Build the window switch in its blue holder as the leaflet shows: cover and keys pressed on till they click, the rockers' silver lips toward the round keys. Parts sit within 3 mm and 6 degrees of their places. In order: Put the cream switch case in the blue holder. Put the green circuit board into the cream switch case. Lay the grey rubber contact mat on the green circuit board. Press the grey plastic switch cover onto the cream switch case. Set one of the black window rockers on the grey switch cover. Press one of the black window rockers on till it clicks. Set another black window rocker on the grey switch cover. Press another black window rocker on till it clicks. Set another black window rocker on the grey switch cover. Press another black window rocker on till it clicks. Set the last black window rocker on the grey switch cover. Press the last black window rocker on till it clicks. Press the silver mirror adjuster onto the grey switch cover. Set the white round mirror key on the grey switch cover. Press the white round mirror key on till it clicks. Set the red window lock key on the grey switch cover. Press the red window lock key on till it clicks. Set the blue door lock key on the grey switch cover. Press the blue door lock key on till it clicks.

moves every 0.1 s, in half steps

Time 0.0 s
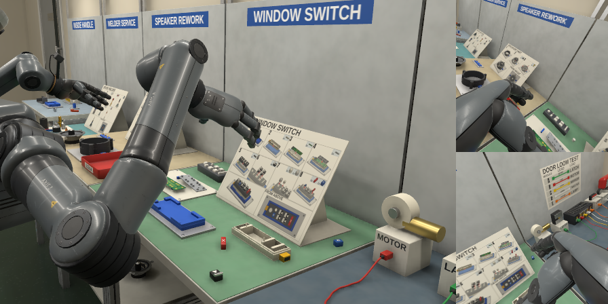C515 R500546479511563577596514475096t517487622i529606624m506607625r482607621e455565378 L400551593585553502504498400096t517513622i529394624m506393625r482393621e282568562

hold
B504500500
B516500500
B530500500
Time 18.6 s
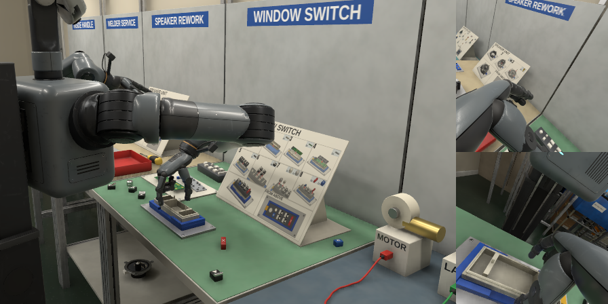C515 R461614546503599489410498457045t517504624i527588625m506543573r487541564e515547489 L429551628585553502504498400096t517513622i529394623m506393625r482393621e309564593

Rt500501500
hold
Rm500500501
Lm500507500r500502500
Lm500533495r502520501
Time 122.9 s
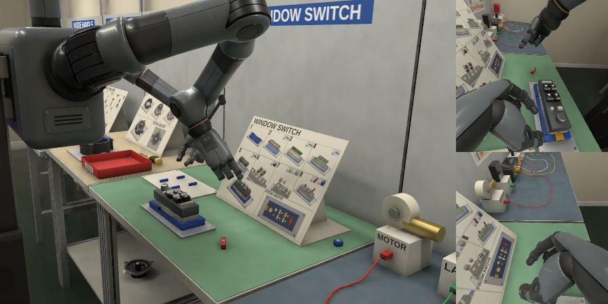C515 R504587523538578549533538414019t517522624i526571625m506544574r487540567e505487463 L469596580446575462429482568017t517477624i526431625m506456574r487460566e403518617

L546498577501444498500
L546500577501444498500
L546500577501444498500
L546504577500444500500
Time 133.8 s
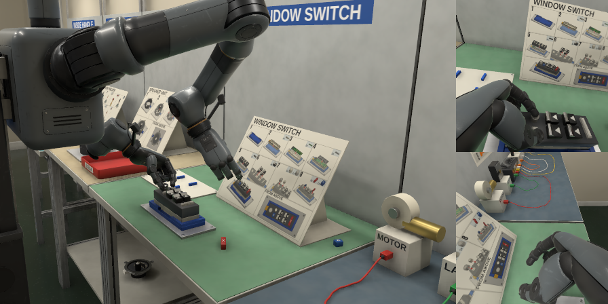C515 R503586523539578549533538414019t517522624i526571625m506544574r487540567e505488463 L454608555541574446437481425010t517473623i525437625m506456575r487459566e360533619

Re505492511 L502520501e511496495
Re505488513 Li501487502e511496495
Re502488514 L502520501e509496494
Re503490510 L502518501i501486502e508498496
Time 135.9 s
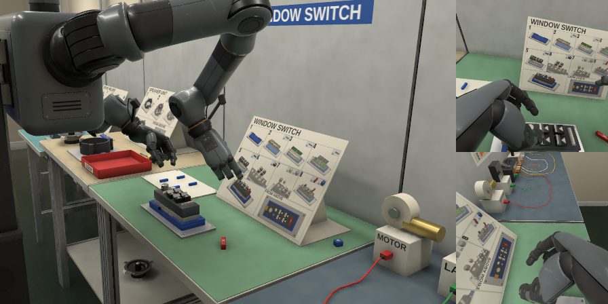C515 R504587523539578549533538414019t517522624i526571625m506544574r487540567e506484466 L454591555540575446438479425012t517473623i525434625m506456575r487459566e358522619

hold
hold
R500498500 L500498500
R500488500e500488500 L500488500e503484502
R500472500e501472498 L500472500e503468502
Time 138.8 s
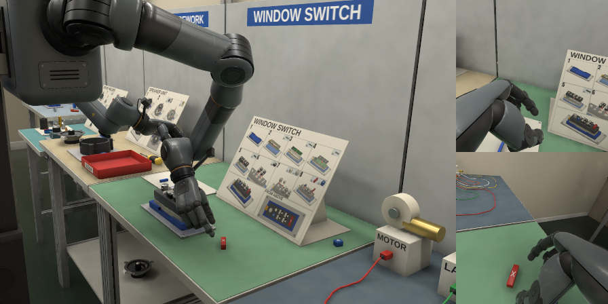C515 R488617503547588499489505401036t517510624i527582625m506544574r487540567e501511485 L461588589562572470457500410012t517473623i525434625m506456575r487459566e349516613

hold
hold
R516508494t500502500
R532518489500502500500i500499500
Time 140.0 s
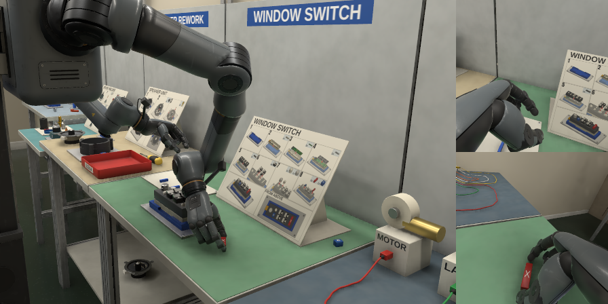C515 R496626501548588499487506401034t517512624i527581625m506544574r487540567e500516483 L461588589562572470457500410012t517473623i525434625m506456575r487459566e349516614

Rt500504500i500495500
hold
Rt500504500i500495500
Rt500504500i500495500
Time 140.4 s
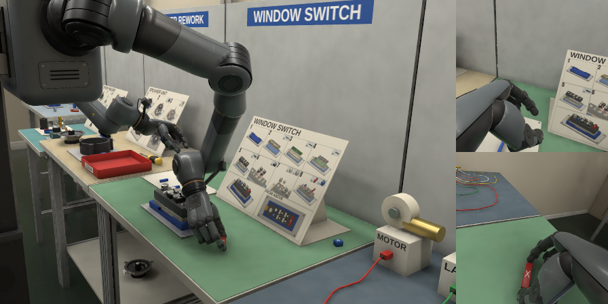C515 R496626501548588499487506401028t517515624i526576625m506544574r487540567e500516483 L461588589562572470457500410012t517473623i525434625m506456575r487459566e349516614

Ri500495500
Rt500504500i500495500
Ri500497499
Rt500511498i499491498m500500498r500500498 L500500500
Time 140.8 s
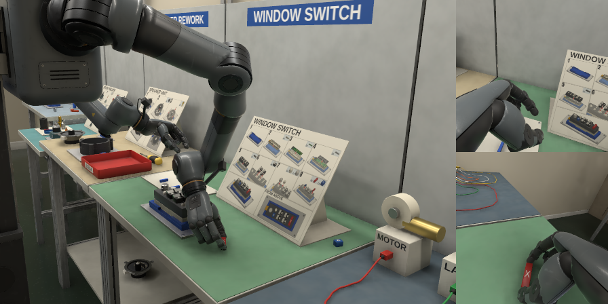C515 R496625501548588499486506401025t517517624i526573625m506544574r487540567e500516483 L461588589562572470457500410012t517473623i525434625m506456575r487459566e349516614

Rt501518497i499484496m500500497r500500497
Rt502518496i499483496
R500488500500502500500t503518496i499481495m500500497r500500497
R500464500500504500500m500500497r500500497
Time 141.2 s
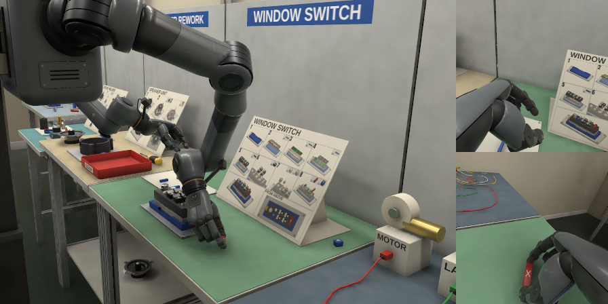C515 R496623500548588498485506401023t516519623i526573625m506544571r487540563e500515483 L461588589562572470457500410012t517473623i525434625m506456575r487459566e349516614

R499446502500512500500m500500497
R497438505500526500500m500500497r500500497
R490434515500538500500
R479428529500546503500m500500497r500500497
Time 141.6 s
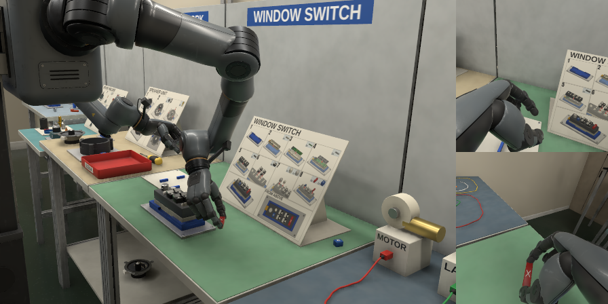C515 R494609502546588488464506407023t516519623i526573625m506544567r487540560e504507479 L461588589562572470456500410012t517473623i525434625m506456575r487459566e349516613

R466432545500552503500
R456450559500554500500t504518497m500500497r500501498
R447470568500554500500
R441488573499552502500
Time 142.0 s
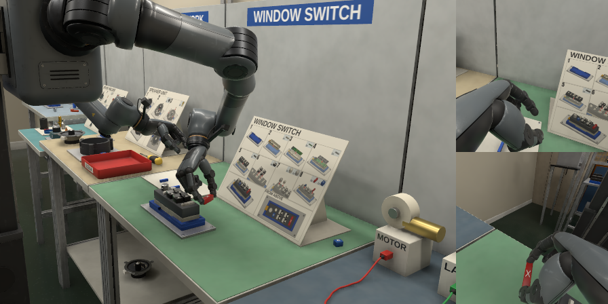C515 R484600515538588472431506428023t516519623i526572625m506544564r487541557e503508482 L461588589562572470457500410012t517473623i525434625m506456575r487459566e349516614

R444500573500550500500m500501499r500501499
R448504566500548500500
R458510553502538501500
R468518539502524501500
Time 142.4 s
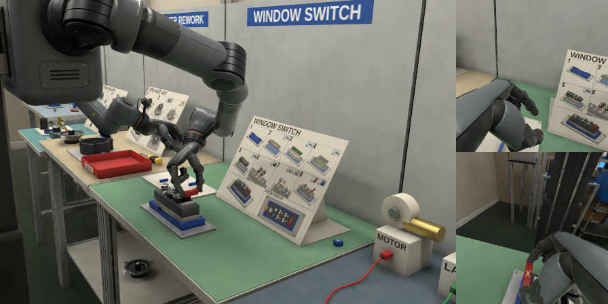C515 R474601527527588461413506451023t516519623i526572625m506545563r487542557e497515489 L461588589562572470457500410012t517473623i525434625m506456575r487459566e349516614

R480518525502514501500
hold
hold
hold
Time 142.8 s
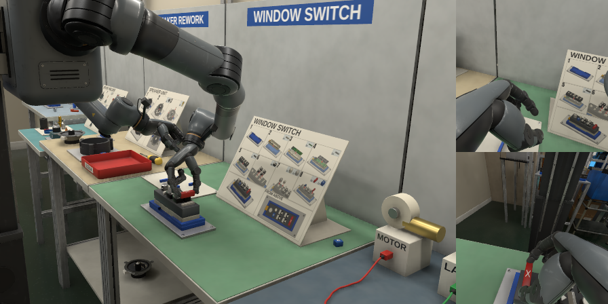C515 R471603531524588460410506457023t516519623i526572625m506545563r487542557e495517491 L461588589562572470457500410012t517473623i525434625m506456575r487459566e349516614

hold
R502510501500500497500
R502520501498502496500
R500520500
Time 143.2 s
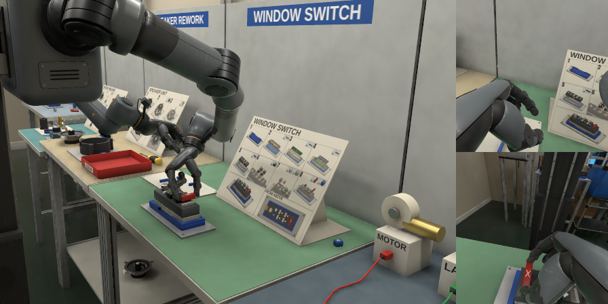C515 R472605531526588459410507458023t516519623i526572625m506545563r487542557e494518492 L461588589562572470457500410012t517473623i525434625m506456575r487459566e349516614

R500516500
R500514500
R501512498
hold
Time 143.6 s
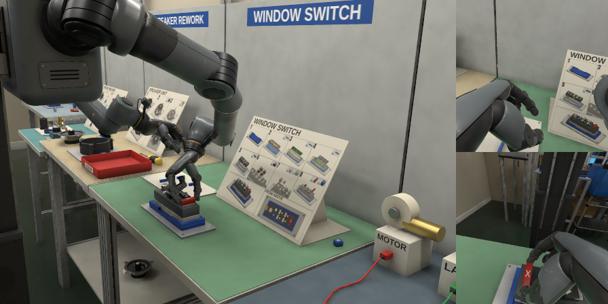C515 R472608531526588459410507458023t516519623i526572625m506545563r487542557e493520493 L461588589562572470457500410012t517473623i525434625m506456575r487459566e349516614

R500502500
hold
hold
Rt503514498i498486497r500501500
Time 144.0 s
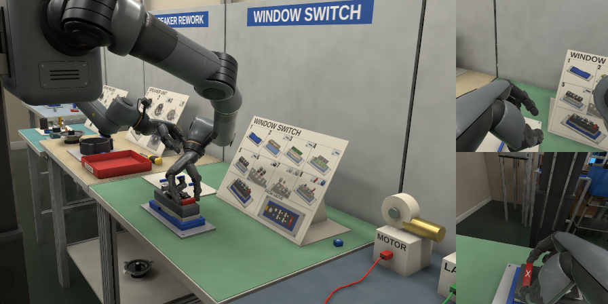C515 R472608531526588459410507458023t516519623i526572625m506545563r487542557e493520493 L461588589562572470457500410012t517473623i525434625m506456575r487459566e349516614

Rt501505499i499495499
Rt500499500i500501500r500499500
Rt500499500i500501500r500499500
Rt500498500i500502500
Rt500498500i500502500
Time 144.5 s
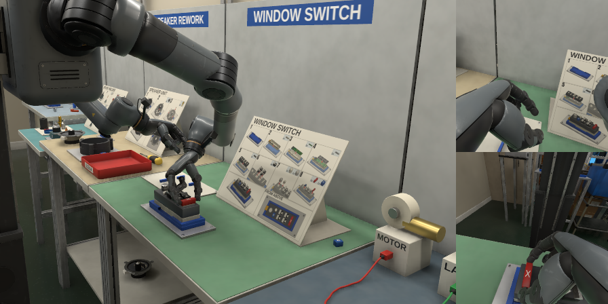C515 R472608531526588459410507458027t516516623i526575625m506545563r487542557e493520493 L461588589562572470457500410012t517473623i525434625m506456575r487459566e349516614

Rt500496500i500504500m500500502r500500502
Ri500504500m500499506r500499505
Rm500498507r500498506
Rt501499500m500499507r500499506
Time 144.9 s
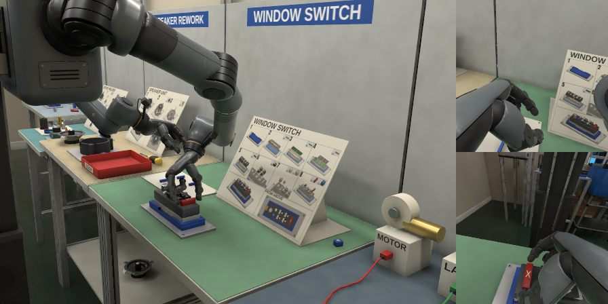C515 R472608531526588459410507458032t516513623i526579625m506543569r487540562e493520493 L461588589562572470457500410012t517473623i525434625m506456575r487459566e349516614

Rt501500500m500500506r500500505
R500498500
R500494500r500500502
R500484500
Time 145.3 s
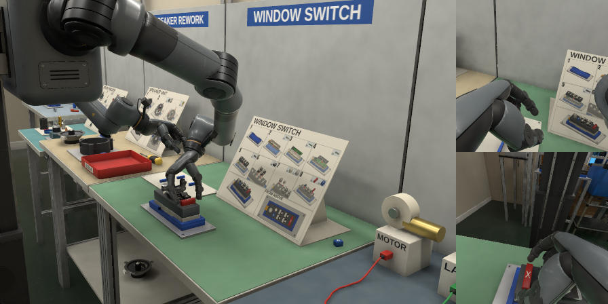C515 R472607531526588459410507458032t517513623i526579625m506543574r487540566e493520493 L461588589562572470457500410012t517473623i525434625m506456575r487459566e349516614

R502480501r500500501
R513484509
R526492516499500502500
R531496522
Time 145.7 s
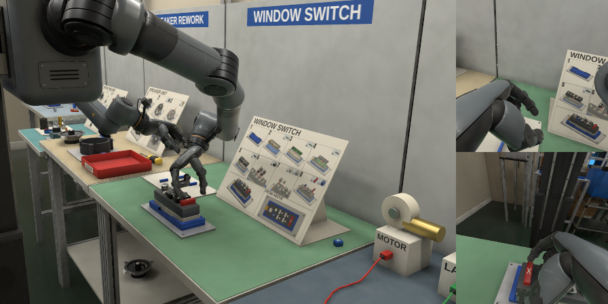C515 R476605533525588459410506458032t517513623i526579625m506543574r487540567e493518493 L461588589562572470457500410012t517473623i525434625m506456575r487459566e349516614

R529498521499500502500
R518506513
R505514503m500500501
R500514500
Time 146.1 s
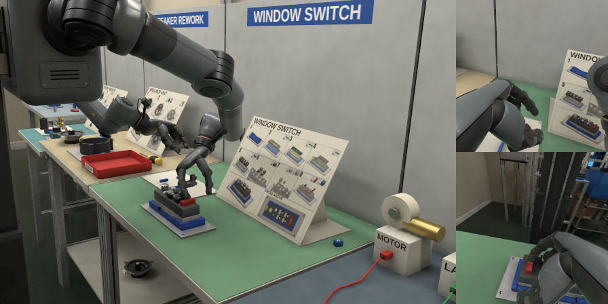C515 R479606536524588459409505458032t517513623i526579625m506543574r487540567e491520496 L461588589562572470457500410012t517473623i525434625m506456575r487459566e349516614

R501512498
R501512498
Ri500501501
hold
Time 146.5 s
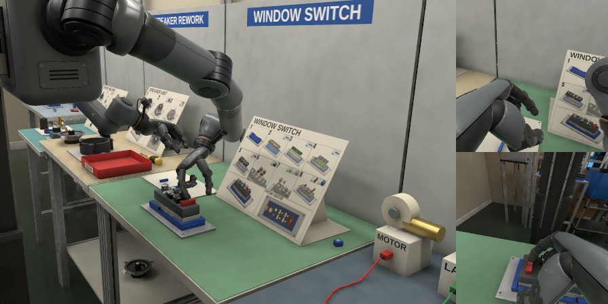C515 R479606536524588458410504458032t517513623i526578625m506543575r487540567e490520497 L461588589562572470456501410012t517473623i525434625m506456575r487459566e349516614

hold
R501502498i500502501
R501494498
R501486498
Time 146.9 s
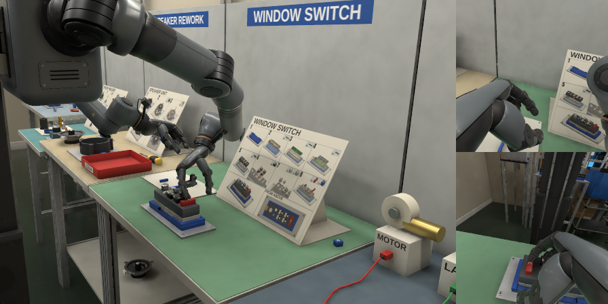C515 R479605536524588459410505458032t517513623i527580626m506543575r487540567e491520496 L461588589562572470457500410012t517473623i525434625m506456575r487459566e349516613

R500478500
R500476500i500500499
R500478500i500499499
R500486500
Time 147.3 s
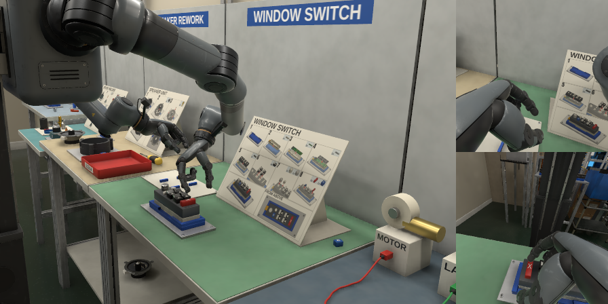C515 R479600535525588459410506458032t517513623i527580625m506543575r487540567e493517495 L461588589562572470457500410012t517473623i525434625m506456575r487459566e349516614

R500496500
hold
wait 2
Rt500498501i500504501
Rt500490501i501513501
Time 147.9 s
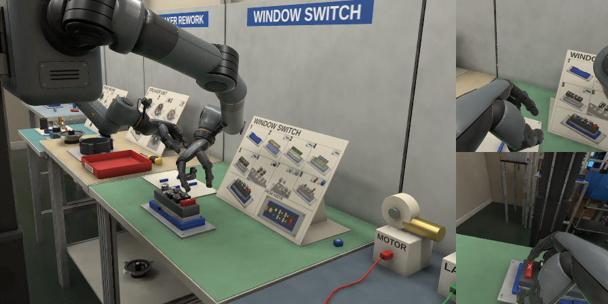C515 R479600535525588459410505458033t517512624i527580625m506543575r487540567e493516495 L461588589562572470457500410012t517473623i525434625m506456575r487459566e349516614

Rt500481500i502518501
Rt500478498i502521498
Rt500484497
hold
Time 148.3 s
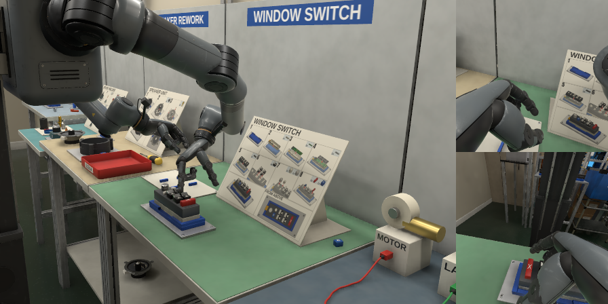C515 R479600535525588459410505458066t517490623i529603624m506543575r487540567e493516495 L461588589562572470457500410012t517473623i525434625m506456575r487459566e349516614

hold
hold
hold
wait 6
R500502500e495494504 L500502500e500500497
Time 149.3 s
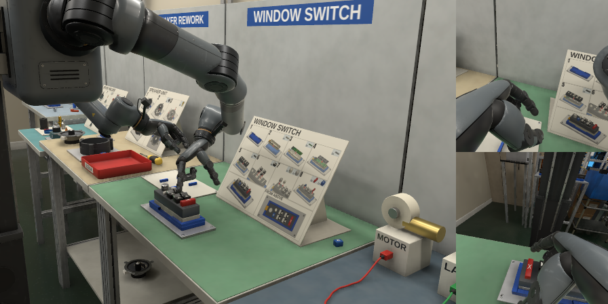C515 R479600535525588459410505458070t517488622i529605624m506543575r487540567e493516495 L461588589562572470457500410012t517473623i525434625m506456575r487459566e349516614

Re490490508 Le502496494
Re487488508 Le505492493
Re488488506 L500500500e505490493
R498500499e488490506 Le503490495
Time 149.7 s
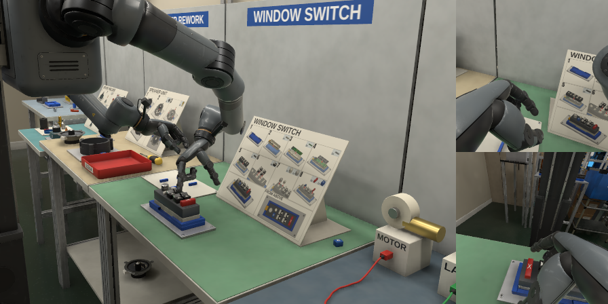C515 R479600536525588459410505458070t517488622i529605624m506543575r487540567e491514497 L461588589562572470456501410012t517473623i525434625m506456575r487459566e349514612

Re490492503 Le503492495
hold
hold
hold
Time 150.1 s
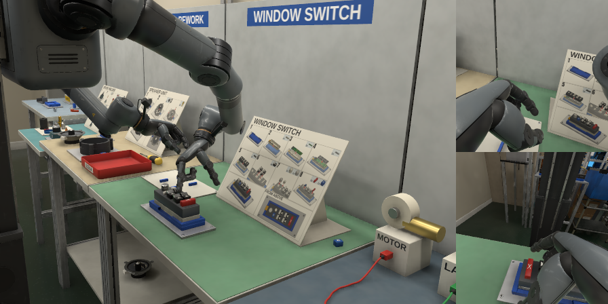C515 R479601536525588459410505458070t517488622i529605624m506543575r487540567e490513497 L461588589562572470456500410012t517473623i525434625m506456575r487459566e350513612

hold
L500498500
hold
Rt500502501i500498501
R506488495500502500500t500513502i499490501
R518474488500506500500t500517499i499489501
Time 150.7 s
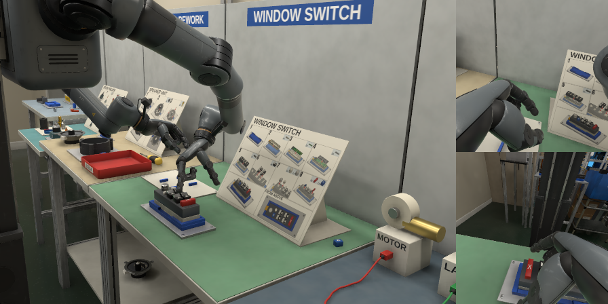C515 R479599535524588459409506458065t517491623i529602625m506543575r487540567e491512496 L461588589562572470457500410012t517473623i525434625m506456575r487459566e350513612

R530472482500516500500t500516496i499489500
R539482476500530500500t500512490i499489493
R548490470500542500500t500512486i499488489
R555492467500550500500t500511489i499488485
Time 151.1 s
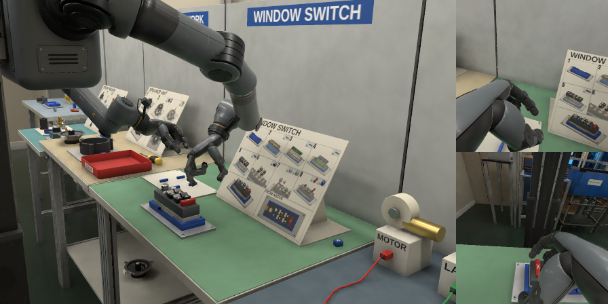C515 R487595530516588455403506478036t517511614i527584619m506543575r487540567e497510488 L461588589562572470456500410012t517473623i525434625m506456575r487459566e350513612

R558494463499554502500t500510494i499490490
R559496461499554502500t500509498i499490495
R559498461500554500500t500502499i500501500
R559498461500556500500t501507498i500497498m500500498r500500498
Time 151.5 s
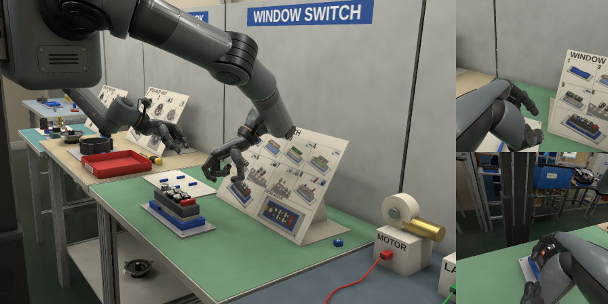C515 R499594522496588452402505519020t517522608i526573610m506543575r487540567e502510474 L461588589562572470456500410012t517473623i525434625m506456575r487459566e350513612

R561500462500556500500t501501500i500496499m500501500r500500501
R559500461500554500500t500501500r500500501
R559500461500554500500t500498500i500498500r500500501
R559500461500556500500t500505498i499495498m500500497r500500497
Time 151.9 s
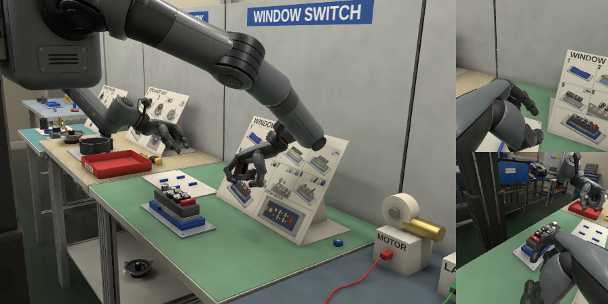C515 R511594514476587458419505558017t517523607i526570609m506544575r487540567e503510461 L461588589562572470456500410012t517473623i525434625m506456575r487459566e350513612

R559500458500556500500t500499500i500499500m500499500r500500499
R557500457501554498500t500503500i499495499m500499499r500500499
R558500460501554498500t500498501i500502501m500500502r500500502
R558500460500554500500i500502501r500500501
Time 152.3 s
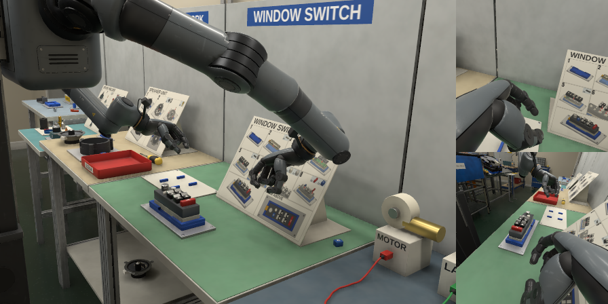C515 R524594505461587471450506586013t517525607i526566608m506544574r487540566e502511448 L461588589562572470456500410012t517473623i525434625m506456575r487459566e350513612

R558500460500556500500
R556500459500556500500
R556500459500554500500
R556500459501554498500
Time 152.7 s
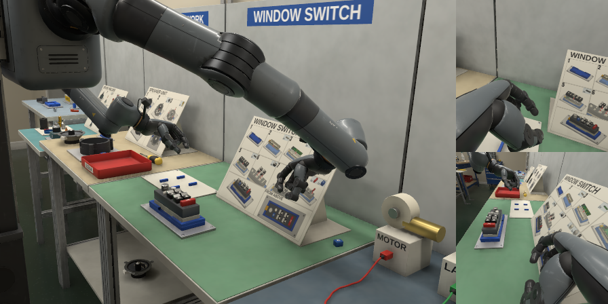C515 R534594498453587487485506599016t517524607i526569609m506544575r487540567e500511438 L461588589562572470456500410012t517473623i525434625m506456575r487459566e350513612

R558500460501556498500
R556500461500556500500
R557500467500554500500
R558500473500554500500
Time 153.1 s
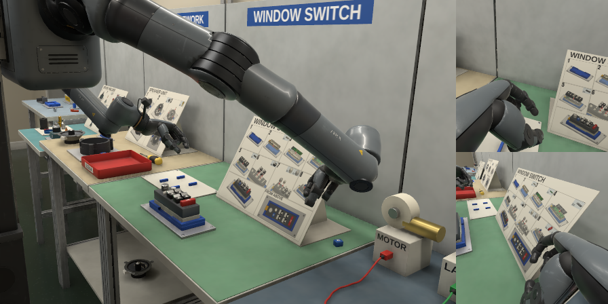C515 R549594490452587510531506595016t517524607i526569609m506544575r487540567e497511430 L461588589562572470456500410012t517473623i525434625m506456575r487459566e350513612

R549502493501556498500
R533506523501556498500
R519520535500556500500
R510540534500554500500
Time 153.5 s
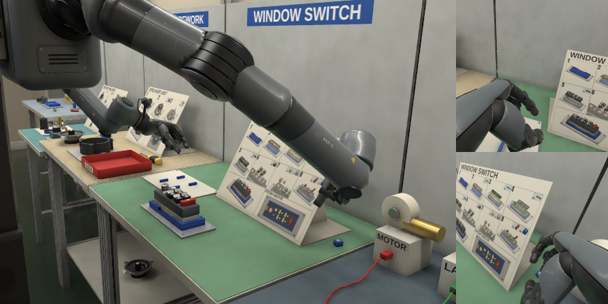C515 R557596492460587529568506573016t517524607i526569609m506544575r487540567e494511424 L461588589562572470456500410012t517473623i525434625m506456575r487459566e350513612

R507556522500554497500
R508564510500556497500
R508564503501554498500
R507558497501550498500
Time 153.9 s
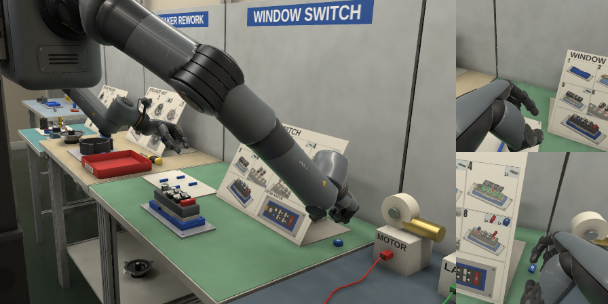C515 R560609495476587543592506540016t517524607i526569609m506544575r487540567e490517423 L461588589562572470457500410012t517473623i525434625m506456575r487459566e350513612

R505552496501540498500
R505548496500526500500
R503534500498514499500
R500514503
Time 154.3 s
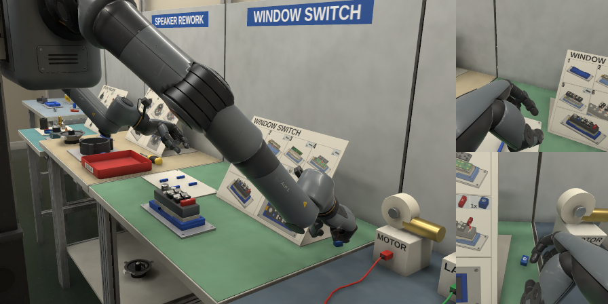C515 R562618494485587547598506519016t517524607i526569609m506544575r487540567e487524425 L461588589562572470457500410012t517473623i525434625m506456575r487459566e350513612

hold
hold
hold
hold
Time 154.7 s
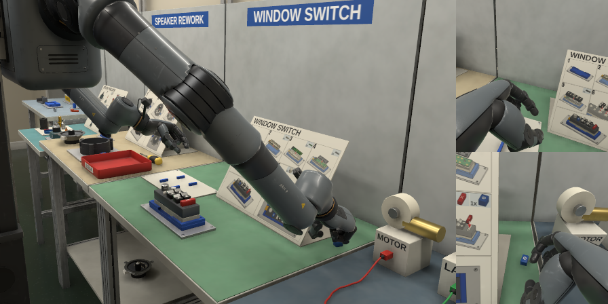C515 R562619494486587547598506518016t517524607i526569609m506544575r487540567e486524425 L461588589562572470457501410012t517473623i525434625m506456575r487459566e350513612

R519508518502500501500
R539516535502502501500
R543524543500504503500
R540530538499504502500
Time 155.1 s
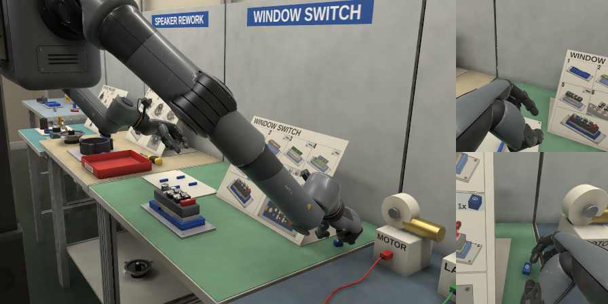C515 R568622500485587548598507517016t517524607i526569609m506544575r487540567e489529437 L461588589562572470457501410012t517473623i525434625m506456575r487459566e350513612

R526530526
R510528510500502500500
R502516501
R500506500
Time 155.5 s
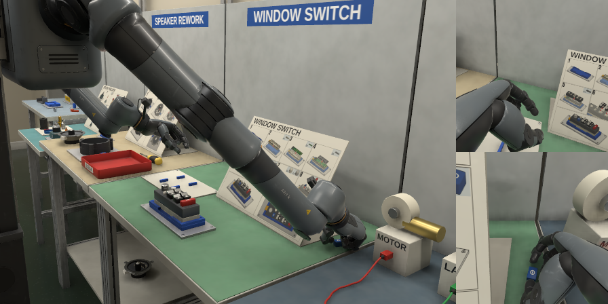C515 R572627504485586548598507516016t517524607i526569609m506544575r487540567e488534452 L461588589562572470457500410012t517473623i525434625m506456575r487459566e350513612

hold
hold
R500500500t500502500i500497500
Rt500505500i500495500
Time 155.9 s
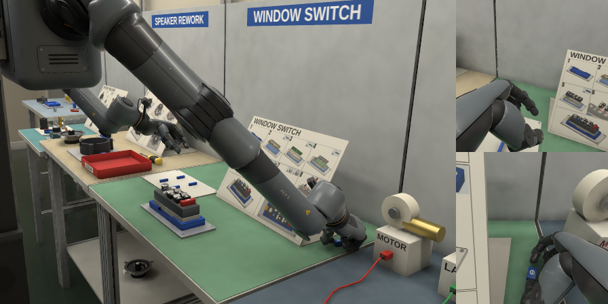C515 R572628504486587548598507516016t517524607i526568609m506544575r487540567e487534452 L461588589562572470457500410012t517473623i525434625m506456575r487459566e350513612

hold
Ri500495500
Ri500495500
Rt500501500i500495500
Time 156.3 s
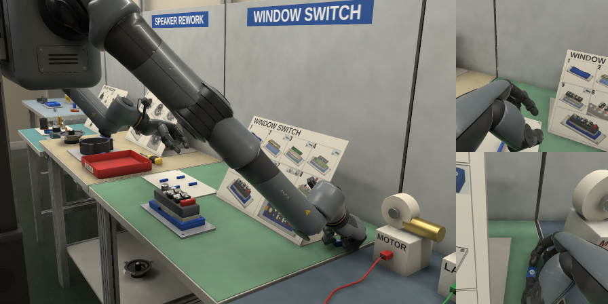C515 R572628504486587548598507516008t518529607i525562609m506544575r487540567e487534452 L461588589562572470456500410012t517473623i525434625m506456575r487459566e350513612

Ri500499500
Rt500501499i500498498m500500499
R497498498t500502499i500497498m500500497r500500498
R490480490t500503499i499496498r500500497
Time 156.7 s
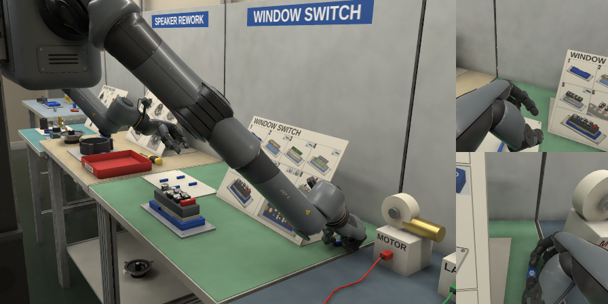C515 R572628504486587548598507516007t517529607i525561609m506544575r487540567e488534451 L461588589562572470457500410012t517473623i525434625m506456575r487459566e350513612

R478460475i500496499m500500497
R456452455t501504499i500495499m500500497r500500497
R436450438t501505498i500494498m500500497 L500498497500498500500
R431440432t501507497m500500497r500501498
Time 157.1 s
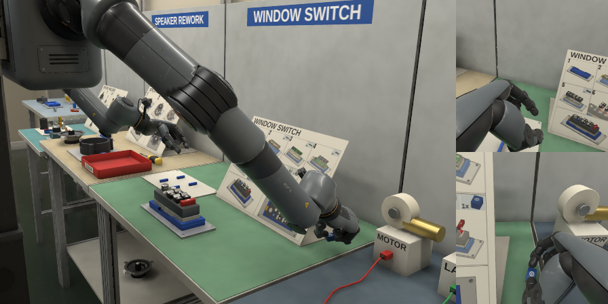C515 R563618495486587548599507515007t517529608i525560609m506544570r487540562e487523425 L462588589562572471457500410012t517473623i525434625m506456575r487459566e350513612

R430434443500498500500t501508497i500493496r500501498
R419448487500496500500
R407468532502492501500t501509497i499491496m500500498r500501498
R401482558502490501500e499474484
